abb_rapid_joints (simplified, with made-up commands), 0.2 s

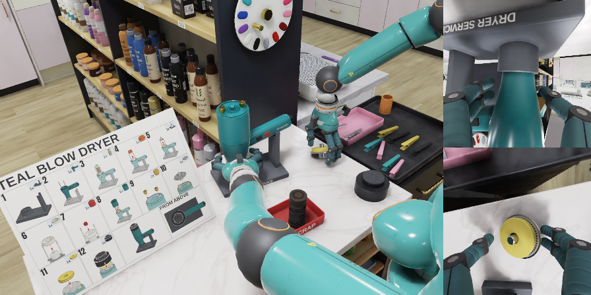R joints 79 94 -101 98 -82 52 53, 383 -500 25, 2 0 -100, -80 59 -2, 77, tips 0 -48 146, 12 46 147, -12 47 147. L joints 91 -3 -103 43 -40 -10 52, 571 -312 85, 50 -80 -34, 85 53 1, 74, tips 0 46 145, 12 -45 147, -12 -45 147. Torso joints 477. Base. Camera 197 410 735, 40 -69 -60, -89 -45 -8
T_ROB_R: MoveAbsJ [78.6,94.4,-101.5,98.3,-81.8,52.2,53.3], v10, fine, tool0;
T_ROB_R: g_MoveTo 77.0;
T_ROB_R: Set_thumb [0.0,-47.7,145.7];
T_ROB_R: Set_index [11.5,46.2,146.7];
T_ROB_R: Set_middle [-11.5,46.6,146.9];
T_ROB_L: MoveAbsJ [91.5,-3.5,-103.0,43.3,-39.7,-10.1,51.8], v10, fine, tool0;
T_ROB_L: g_MoveTo 74.3;
T_ROB_L: Set_thumb [0.0,46.3,145.0];
T_ROB_L: Set_index [11.5,-44.7,146.7];
T_ROB_L: Set_middle [-11.5,-45.4,147.1];
Set_torso [476.9];
Set_base [0.0,0.0,0.0];

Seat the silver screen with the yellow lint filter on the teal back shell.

T_ROB_R: MoveAbsJ [78.6,94.5,-101.5,98.5,-81.9,52.1,53.5], v10, fine, tool0;
T_ROB_R: g_MoveTo 80.8;
T_ROB_R: Set_thumb [0.0,-49.5,145.6];
T_ROB_R: Set_index [11.5,48.3,146.5];
T_ROB_R: Set_middle [-11.5,48.7,146.7];
T_ROB_L: g_MoveTo 74.5;
T_ROB_L: Set_thumb [0.0,46.5,145.0];
T_ROB_L: Set_index [11.5,-45.1,146.7];
T_ROB_L: Set_middle [-11.5,-45.0,147.1];
Set_base [-0.2,-0.1,0.0];
